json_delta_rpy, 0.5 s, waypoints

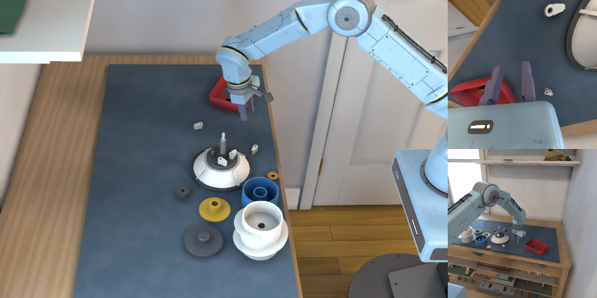R 587 -224 74, -19 10 -98, 49 87 0, 33. Base. Camera 732 1052 1158, -5 -72 -69, -100 4 4

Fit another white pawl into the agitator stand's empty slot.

{"arm": {"position": {"x": -15.0, "y": 89.8, "z": -22.3}, "rotation": {"roll": 0.9, "pitch": 1.3, "yaw": -1.5}}, "base": {"forward": -0.1, "left": 0.0, "turn_left": 0.0}}
